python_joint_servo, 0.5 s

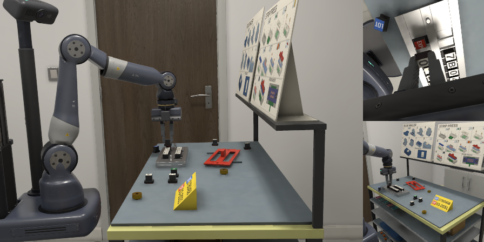R joints -16 17 88 0 75 -64, 440 111 75, 0 0 -100, 99 -17 0, 18. Torso joints 363. Base. Camera 351 -1225 342, 11 98 -15, 99 -11 -4
arm.servo_j([-0.283, 0.297, 1.537, 0.002, 1.303, -1.117])
arm.gripper.move(0.018)
torso.move(0.363)
base.move(0.000, 0.000, 0.000)

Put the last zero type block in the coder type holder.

arm.servo_j([-0.284, 0.330, 1.587, 0.002, 1.222, -1.117])
arm.gripper.move(0.010)
